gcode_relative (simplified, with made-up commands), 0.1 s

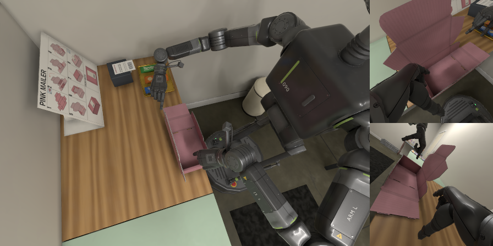R 486 -279 864, 14 41 -90, 28 85 43, 72, tips 15 -12 123, 15 106 124, 6 44 74, -10 40 66, -22 39 59. L 367 57 935, -30 -30 -90, -95 16 27, 71, tips 15 12 123, 15 -104 124, 7 -44 74, -10 -40 66, -22 -39 60. Base. Camera 561 227 1665, -17 -40 -90, -96 29 6

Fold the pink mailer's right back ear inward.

T1 G91 G1 X0.3 Y-0.6 Z-0.4 A0.0 B0.0 C0.0 S72.0
T2 G91 G1 X0.2 Y-18.2 Z-2.0 A3.6 B0.3 C-2.3 S71.1
